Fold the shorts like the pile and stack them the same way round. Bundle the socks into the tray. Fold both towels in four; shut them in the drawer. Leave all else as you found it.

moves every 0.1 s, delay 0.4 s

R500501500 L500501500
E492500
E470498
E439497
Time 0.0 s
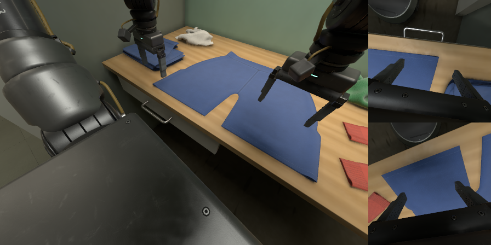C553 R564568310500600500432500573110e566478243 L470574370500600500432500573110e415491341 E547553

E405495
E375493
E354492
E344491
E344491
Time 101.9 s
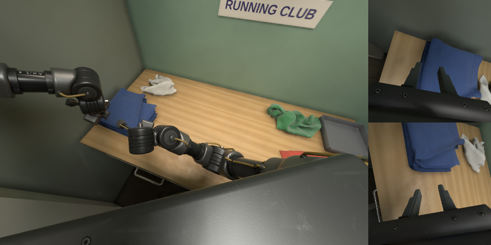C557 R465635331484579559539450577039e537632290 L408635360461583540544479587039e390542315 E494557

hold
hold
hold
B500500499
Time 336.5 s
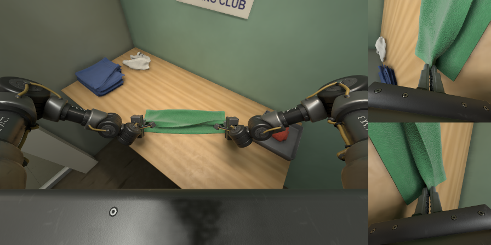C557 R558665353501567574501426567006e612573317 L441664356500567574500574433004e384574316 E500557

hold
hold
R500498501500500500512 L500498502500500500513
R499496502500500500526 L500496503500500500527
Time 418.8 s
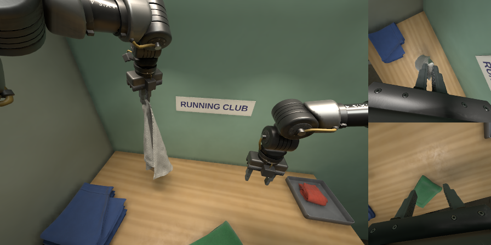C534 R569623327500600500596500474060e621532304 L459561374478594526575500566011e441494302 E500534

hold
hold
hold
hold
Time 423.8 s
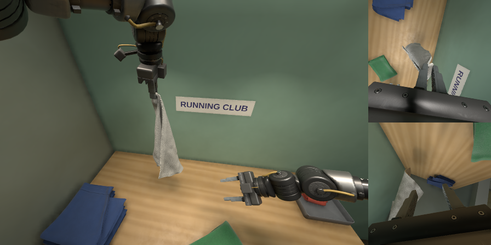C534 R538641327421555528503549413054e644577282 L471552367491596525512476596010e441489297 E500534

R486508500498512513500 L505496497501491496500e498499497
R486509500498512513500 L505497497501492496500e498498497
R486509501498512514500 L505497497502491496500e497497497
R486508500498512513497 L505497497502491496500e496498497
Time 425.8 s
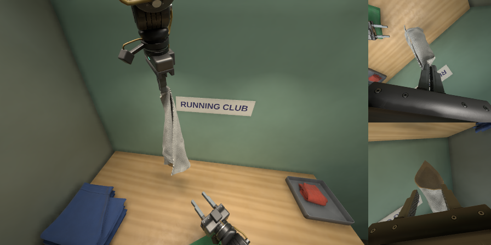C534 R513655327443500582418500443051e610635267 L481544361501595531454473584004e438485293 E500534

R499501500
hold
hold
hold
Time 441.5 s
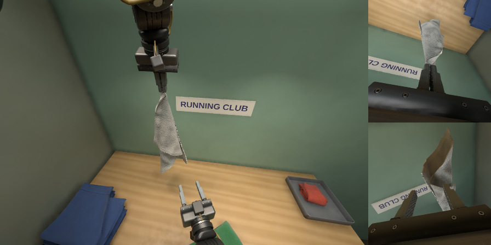C534 R503631328475500597403500475060e576652249 L481544361500595531400498507004e438485294 E500534

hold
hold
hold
R501501505500499500500
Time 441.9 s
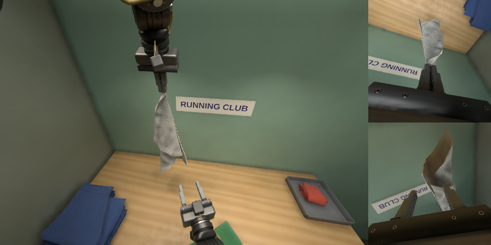C534 R503631328475500597403500475060e576652249 L481544361500595531400498507004e438485294 E500534

R502502511500498500496
R503502519500498500500
R503503523500497500494
R503502525500496500500
R503502524500496500497
R502502524500496500500
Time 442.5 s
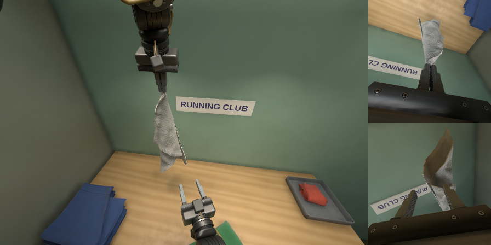C534 R503631331473500596404500473059e578651253 L481544361500595531400498507004e438485294 E500534

R501502523500496500500e516488526
R500501523500497500500
R499500524500498500496
R496501523
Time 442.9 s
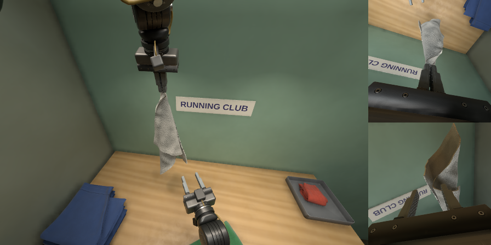C535 R505632341469500595405500469051e584647262 L481544361500595531400498507004e437485294 E500534

R493501523
R490501522500499500500
R489500522
R490501518
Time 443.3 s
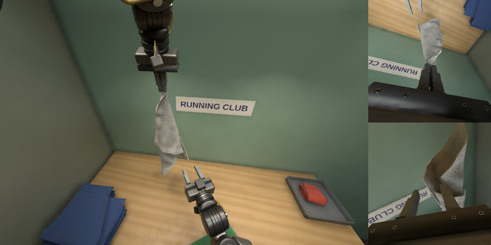C534 R504632351465500594406500465047e587643271 L481544361500595531400498507004e437485294 E500534

R492501513500500500497
R496501507500500500497
hold
hold
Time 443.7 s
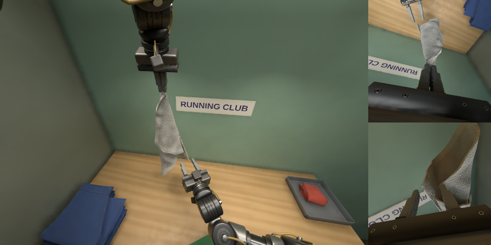C534 R501632360464500593407500464047e583642277 L481544361500595531400498507004e438485294 E500534

hold
hold
hold
R500501500500500500488
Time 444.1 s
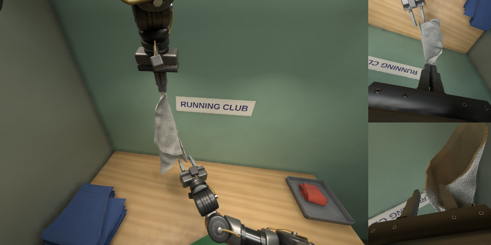C534 R499632363465500593407500465044e582641278 L481544361500595531400498507004e438485294 E500534

hold
hold
hold
R500501499500500500488
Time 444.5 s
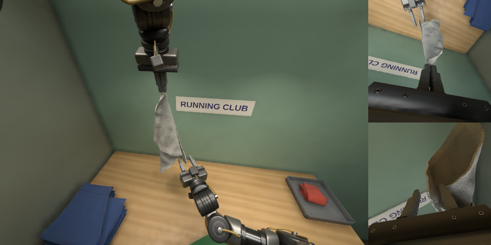C534 R499632363464500593407500464044e582641278 L481544361500595531400498507004e438485294 E500534

hold
hold
R500500500
R500500500500500500490
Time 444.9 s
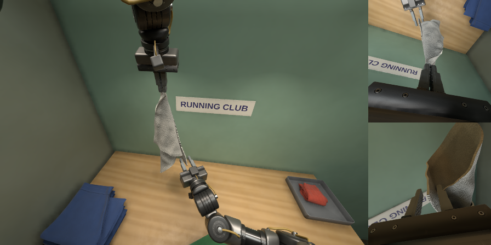C534 R499632363464500593407500464025e582641278 L481544361500595531400498507004e438485294 E500534

hold
hold
hold
R500501500500500500495
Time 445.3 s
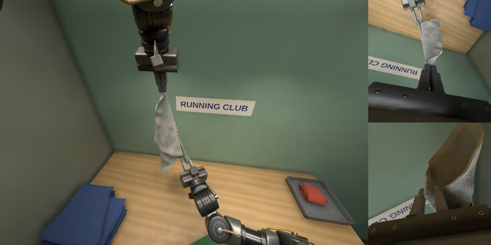C534 R499632363464500593407500464013e582641278 L481544361500595531400498507004e438485294 E500534

R500501500500500500495
hold
hold
hold
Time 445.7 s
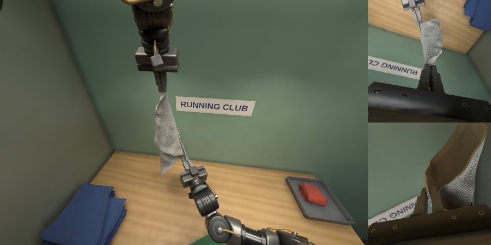C534 R499632363464500593407500464004e582641278 L481544361500595531400498507004e438485294 E500534

hold
hold
hold
hold
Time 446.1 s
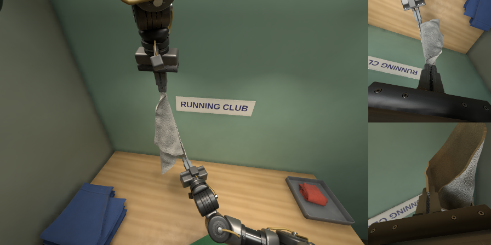C534 R499632363464500593407500464004e582641278 L481544361500595531400498507004e438485294 E500534

hold
hold
hold
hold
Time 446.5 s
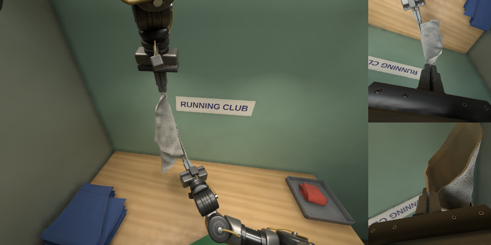C534 R499632363464500593407500464004e582641278 L481544361500595531400498507004e438485294 E500534

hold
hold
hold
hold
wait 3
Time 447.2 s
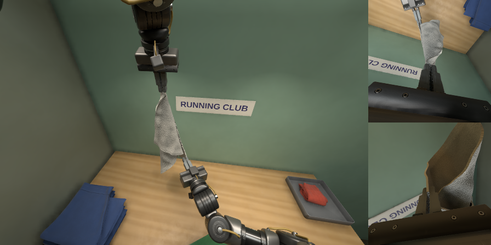C534 R499632363464500593407500464004e582641278 L481544361500595531400498507004e438485294 E500534

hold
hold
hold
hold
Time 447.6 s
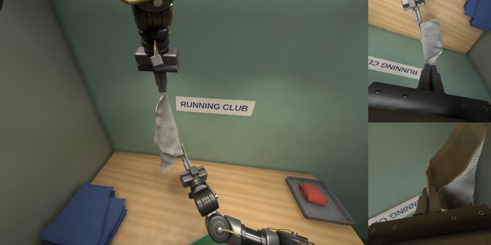C534 R499632363464500593407500464004e582641278 L481544361500595531400498507004e438485294 E500534

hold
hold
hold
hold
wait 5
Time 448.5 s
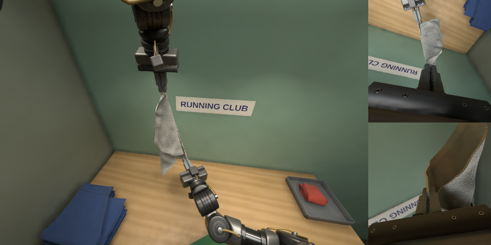C534 R499632363464500593407500464004e582641278 L481544361500595531400498507004e438485294 E500534

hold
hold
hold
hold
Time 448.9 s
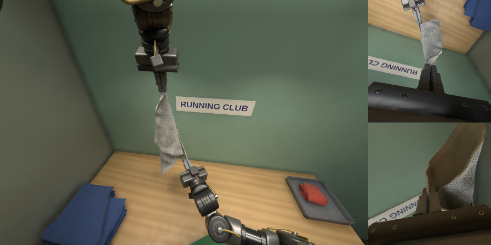C534 R499632363464500593407500464004e582641278 L481544361500595531400498507004e438485294 E500534

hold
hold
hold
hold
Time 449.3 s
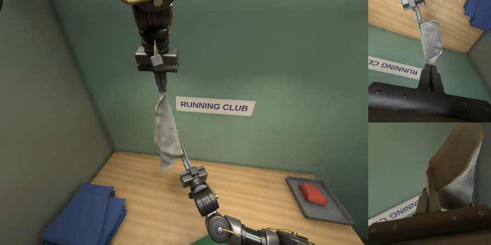C534 R499632363464500593407500464004e582641278 L481544361500595531400498507004e438485294 E500534

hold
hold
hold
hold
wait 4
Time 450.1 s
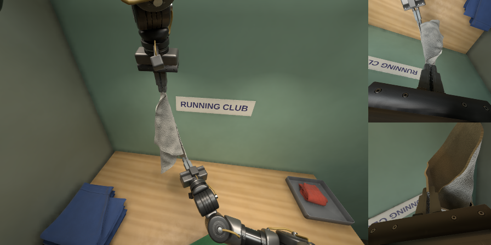C534 R499632363464500593407500464004e582641278 L481544361500595531400498507004e438485294 E500534

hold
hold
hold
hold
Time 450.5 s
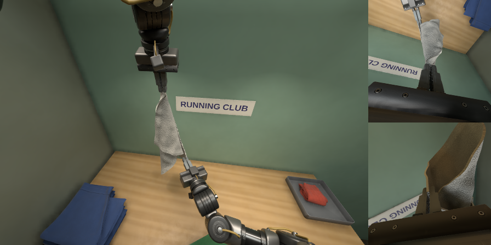C534 R499632363464500593407500464004e582641278 L481544361500595531400498507004e438485294 E500534

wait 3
R502500499498499498500 L498504499499502500500
R504498498497497495500e514492508 L496508497499505501500
R507496497495495492500 L493514496499508501500
R508496495494493491500 L492517495499510501500
R508496494493492490500 L491519494498511502500
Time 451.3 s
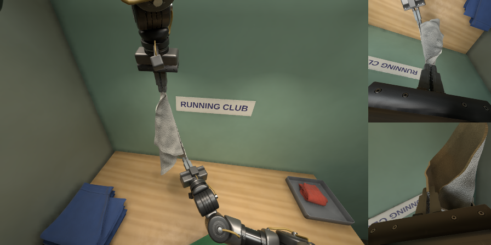C534 R499632363464500593407500464004e583641278 L481544361500595531400498507004e437486294 E500534

R508495494493492489500 L491519494498512502500
R509495494492492489500 L491519494498512502500
R509495494492493489500 L491519494498512502500
R509495494492493489500 L491519494497512502500
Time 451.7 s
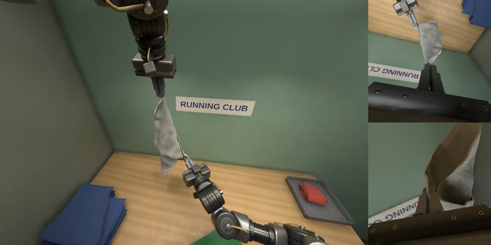C534 R502630361458511590410507457004e593635282 L478549360502596529402496519004e430487296 E500534

R508495493493492489500 L491519495497512501500e486504502
R508495494493492489500 L490519495498511501500
R508496494492492490500 L490519494498511502500
R508496493492492490500 L490518494498511502500
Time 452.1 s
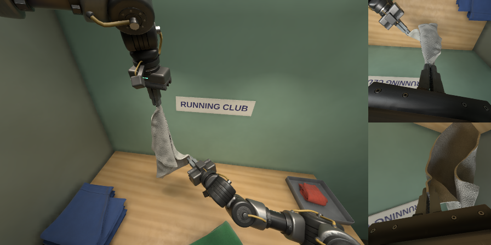C534 R505628359452527584416515447004e604624290 L474557357504596526407494535004e423489298 E500534

R509497494492492489500 L491519494498512502500
R509497494491492488500 L491519494498512502500
R510496494491492488500 L490519494498512502500
R509496494491492489500 L490519494498512502500
